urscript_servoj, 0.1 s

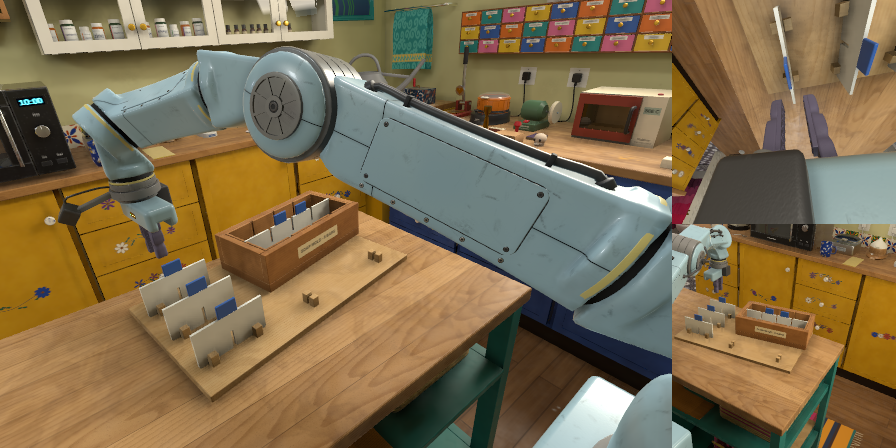R joints -17 64 11 40 -39 92 78, 720 246 991, 0 -1 -100, -99 -16 0, 20. Torso joints 563. Base. Camera 102 328 1279, 72 -53 -44, -61 -79 -5
servoj([-0.3001, 1.1136, 0.1982, 0.6952, -0.6725, 1.6091, 1.3631])
rq_move(184)
set_torso([0.563])
set_base([0.000, 0.000, 0.0000])

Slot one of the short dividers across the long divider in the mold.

servoj([-0.2977, 1.1124, 0.2000, 0.7016, -0.6698, 1.6014, 1.3645])
set_base([0.000, 0.000, 0.0002])
